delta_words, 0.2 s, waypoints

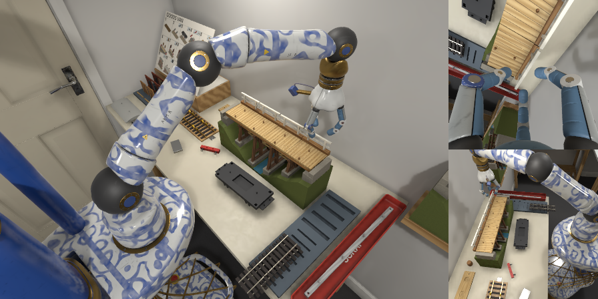R 232 531 585, -3 100 -3, 80 4 60, 44, tips 0 -31 147, 26 15 147, -26 15 147. Base. Camera 778, -7 71 70, 100 10 0

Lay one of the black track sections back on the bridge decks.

R left 10 near 20 cw 7 open 28t500485500i513508500m487508500 B500500500
